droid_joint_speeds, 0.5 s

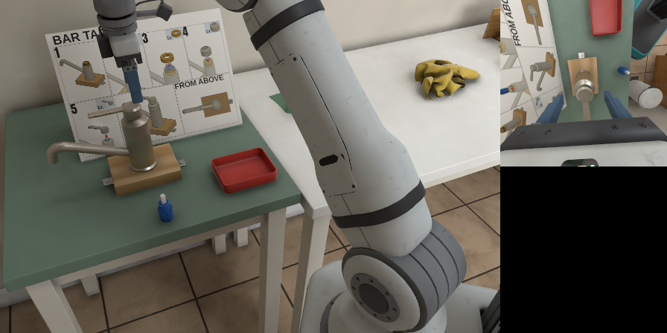R joints 33 36 74 -1 71 -68, 579 -345 230, -2 0 -100, -57 82 1, 75. Torso joints 495. Base. Camera 162 355 687, 18 -74 -65, -97 -24 0

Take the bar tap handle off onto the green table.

[0.00, 0.02, -0.04, 0.01, 0.01, -0.01, 0.32, 0.000, 0.000, 0.000, 0.000]
